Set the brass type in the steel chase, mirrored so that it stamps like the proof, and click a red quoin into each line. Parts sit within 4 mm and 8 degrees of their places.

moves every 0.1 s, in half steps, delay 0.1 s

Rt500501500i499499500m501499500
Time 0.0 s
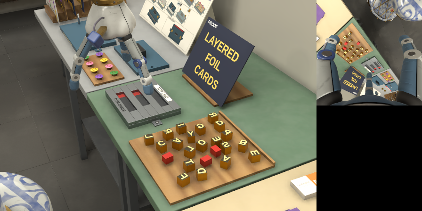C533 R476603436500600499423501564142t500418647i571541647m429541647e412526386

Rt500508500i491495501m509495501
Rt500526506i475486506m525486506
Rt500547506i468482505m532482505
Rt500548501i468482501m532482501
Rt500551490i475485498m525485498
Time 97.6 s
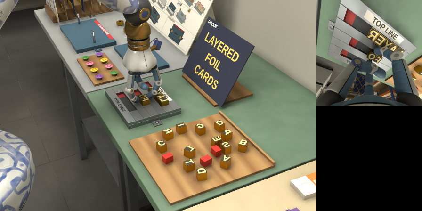C533 R481664516498600502547503412035t500529603i520512647m478512647e429555473

R500498500
R500488500
R499476498
R504470494
R511470489
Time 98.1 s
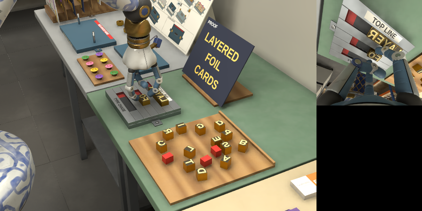C533 R481662516498600502547503412036t500528603i522513647m478512647e428554473

R521478478
R532486463
R551492445
R568494427497502499500
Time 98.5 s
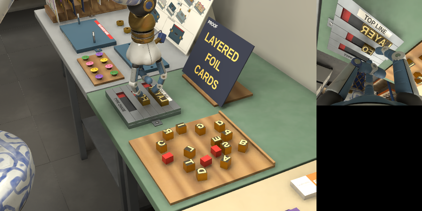C533 R485657511498600502547503412036t500529603i522513647m478512647e429552469

R575498420497504499500
R575500420
R575500418499502498500
R575500418499502498500
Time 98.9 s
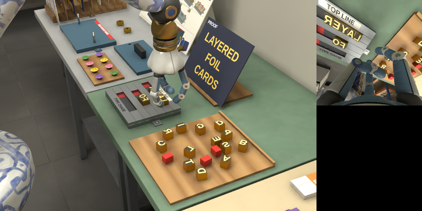C533 R500656495498600501546502411036t500528603i522513647m478512647e437553463

R575502418499502498500
R573504420499502498500
R569508425497504499500
R563512433
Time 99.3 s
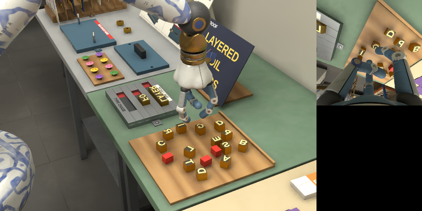C533 R516657477499600501544501410036t500528603i522513647m479512647e446558457

R545512451
R527512470499500498500
R512506487
hold
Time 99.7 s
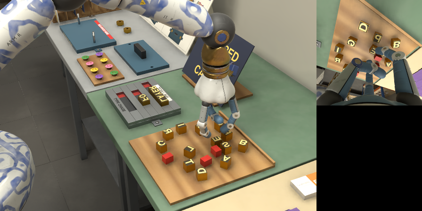C533 R526659466499600500543500410036t500528603i522513647m479512647e453564452

hold
hold
R501510502
R501518502500502500500
